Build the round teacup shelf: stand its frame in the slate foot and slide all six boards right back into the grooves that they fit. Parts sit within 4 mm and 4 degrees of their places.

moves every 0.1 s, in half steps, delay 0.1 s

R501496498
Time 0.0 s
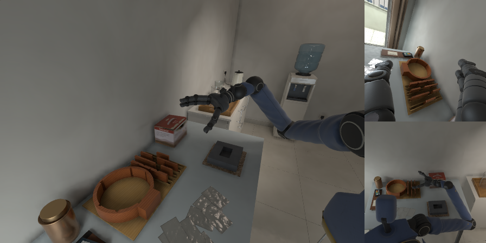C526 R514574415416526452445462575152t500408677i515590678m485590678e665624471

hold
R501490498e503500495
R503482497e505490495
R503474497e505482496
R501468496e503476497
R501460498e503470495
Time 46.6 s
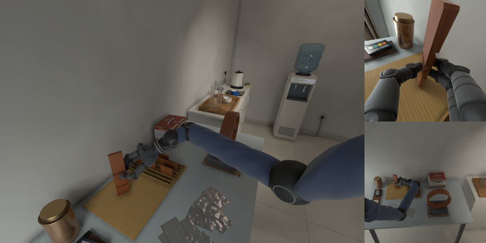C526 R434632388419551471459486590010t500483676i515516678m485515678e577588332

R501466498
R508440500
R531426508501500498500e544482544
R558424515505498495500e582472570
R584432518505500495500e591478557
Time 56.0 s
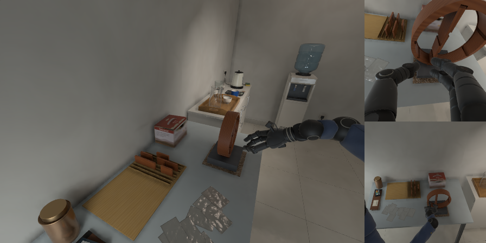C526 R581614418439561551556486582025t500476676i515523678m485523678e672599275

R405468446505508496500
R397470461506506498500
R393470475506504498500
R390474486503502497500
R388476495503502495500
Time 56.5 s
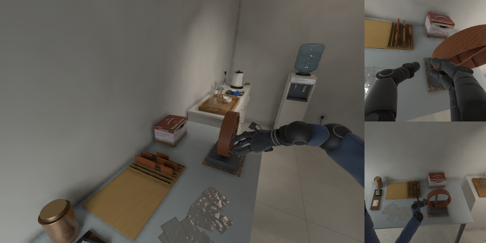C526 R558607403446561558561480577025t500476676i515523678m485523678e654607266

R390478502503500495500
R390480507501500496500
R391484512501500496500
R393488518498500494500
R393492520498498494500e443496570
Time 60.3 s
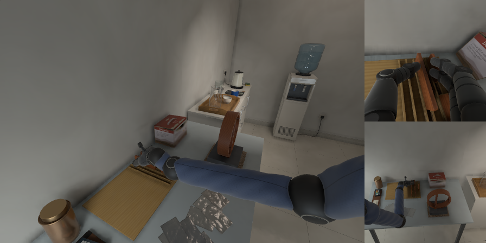C526 R444644432455555570571475566022t500477676i515521678m485521678e588595325

R501524498t500499500i500500501m500501500
R503520497t500499500i500501500m500500501
R503510495t500499501m500501501
Ri500501500
hold
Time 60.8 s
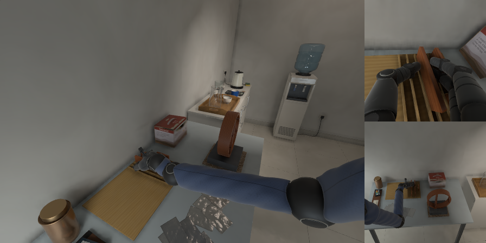C526 R444651432454554571572475565020t500478676i515520678m485521678e586596323

hold
Rt500504500i500496500m500495500
Rt500505500i500495500m500494500
Rt500505500i500495500m500494500
Rt500505500i500495500m500494500
Rt500501500i500495500m500499500
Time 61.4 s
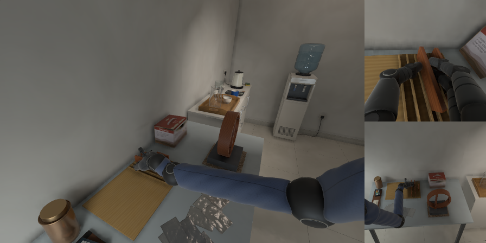C526 R444651432454554570571475565011t500483677i515517678m485516679e586596323

Rt500501500i500499500m500498499
Rt500506497i500496498m500494497
Rt500512495i500493497m500490496
Rt500516493i500489495m500487495
hold
R501492498
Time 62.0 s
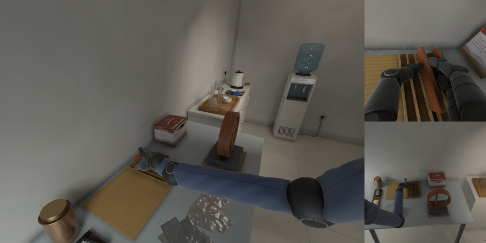C526 R443651432454554570571475565006t500485676i515514678m485514678e586596323

R498470492e496494509
R494446485e501494510
R490426478e500496508
R488420472499500498500t500512495m500485494e498498507
R490424465498496492500e496494509
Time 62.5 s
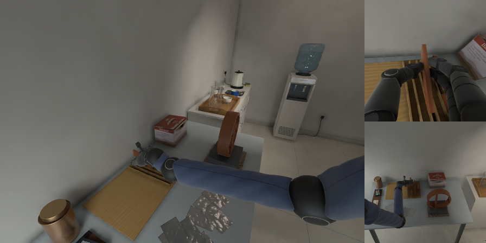C526 R442642429454554570571475566005t500486676i515513677m485515679e588595324

R492438459496492485500e498492513
R497460455493488477500
R501482454494484471500
R503492453493482469500
R505494453491482469500
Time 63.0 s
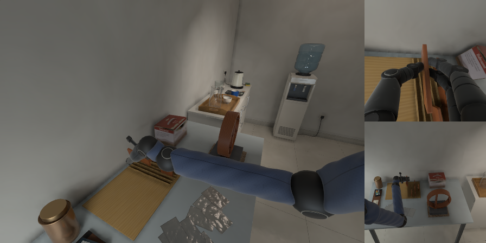C526 R440630418458564564561467572005t500486676i515513677m485514679e589594327

R505492451491482467500
R503492451491482467500
R501492452491482467500
R503494451491484467500
R503492451491484467500
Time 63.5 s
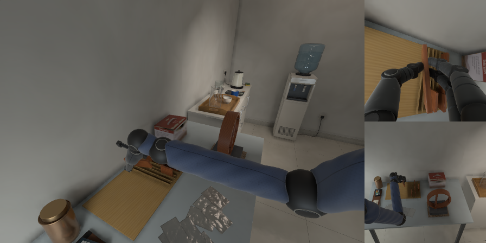C526 R441629405470579553536458583005t500486676i515513677m485514679e584593327

R503492451491482467500
R501496454491482467500
R500498456491482467500
R501500458493482467500
R501502460493482467500
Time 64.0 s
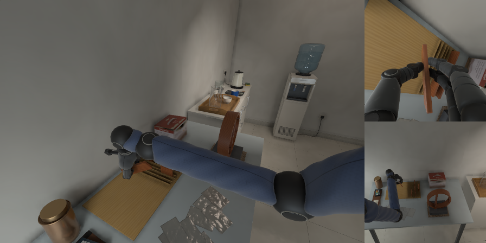C526 R442629392489590543507458590005t500486676i515513677m485514679e574592325

R500506463493482469500
R498508465493482469500
R498508470495482468500
R499510473495482468500
R498512478495482468500
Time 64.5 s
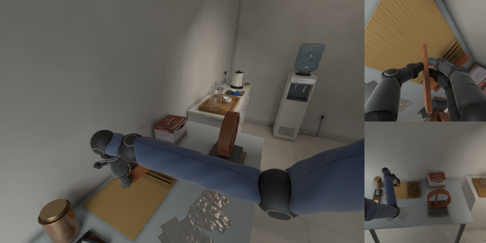C526 R442633383509592538480464591005t500486676i515513677m485514679e562588323

R496516478495482468500
R497518482495482468500
R498520484496482470500
R498520484496480470500
R496520485496480470500i500492497m500486494
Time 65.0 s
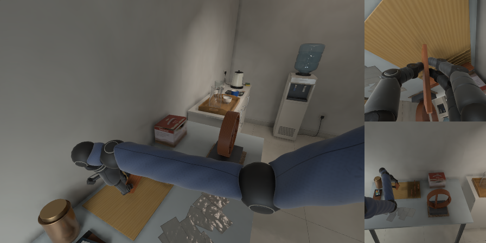C526 R442638379528588538457476587005t500486676i515513677m485514679e550583323

R496518485496484472500
R498516486498486478500
R501510489499488482500
R500504492499492488500
R500500494498496494500
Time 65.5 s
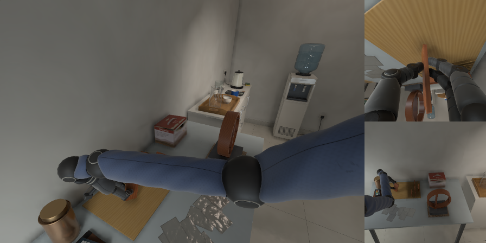C526 R441644376543581541441491580005t500486676i515513677m485513678e540577322

R501498496
hold
hold
R504496499499504502500
R504498501499506504500
R504504501
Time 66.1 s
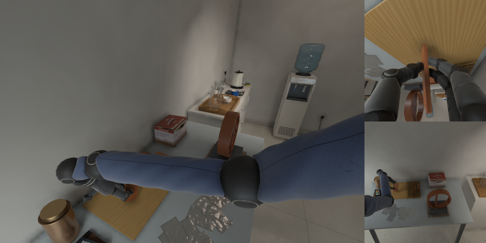C526 R441644375544580540440493580005t500486676i515513677m485513678e538576322

R502506499501502502500
R501504498500502500500
hold
hold
hold
